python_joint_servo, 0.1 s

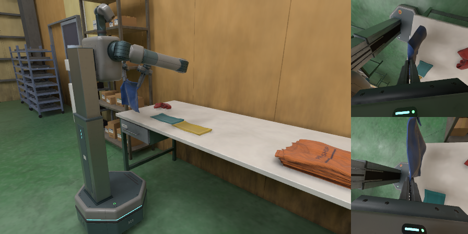R joints 75 21 -81 124 -85 81 13, 360 43 1085, -32 27 -91, 95 1 -33, 3. L joints 108 77 -119 134 116 -62 -21, 355 258 1113, -20 -52 -83, 88 28 -39, 5. Torso joints 854. Base. Camera -644 -1474 1356, 66 69 -30, 72 -69 -1
right.servo_j([1.308, 0.360, -1.419, 2.157, -1.483, 1.415, 0.227])
right.gripper.move(0.003)
left.servo_j([1.891, 1.337, -2.068, 2.343, 2.029, -1.080, -0.359])
left.gripper.move(0.005)
torso.move(0.854)
base.move(0.000, 0.000, 0.000)

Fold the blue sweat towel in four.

right.servo_j([1.355, 0.283, -1.433, 2.114, -1.345, 1.503, 0.255])
right.gripper.move(0.000)
left.servo_j([1.830, 1.368, -2.079, 2.356, 2.018, -1.066, -0.546])
left.gripper.move(0.000)
